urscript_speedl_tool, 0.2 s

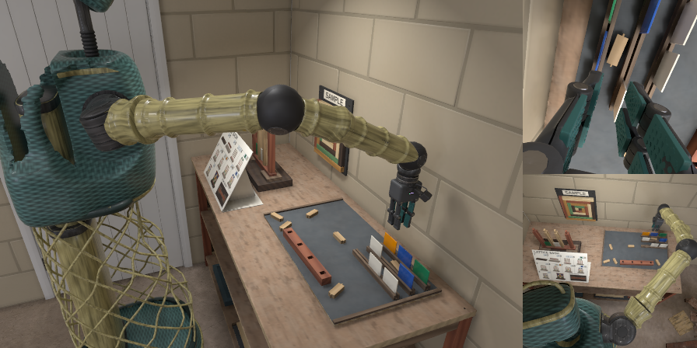R 440 683 1017, -1 100 1, -95 0 -32, 26. Base. Camera 1670, -1 44 90, 100 2 0

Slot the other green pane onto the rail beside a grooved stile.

speedl(in_tool([0.221, -0.047, 0.084, 0.00, 0.00, 0.00]), a=5)
rq_move(196)
set_base([0.000, 0.000, 0.00])
